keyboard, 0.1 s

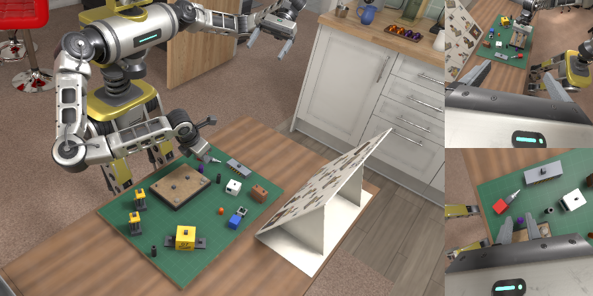R 15 786 884, 34 88 34, 70 0 -71, 27. L 196 524 1151, -46 59 -66, -82 0 57, 110. Base. Camera 1666, 6 64 76, 99 -10 0

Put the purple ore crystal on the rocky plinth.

R> f8
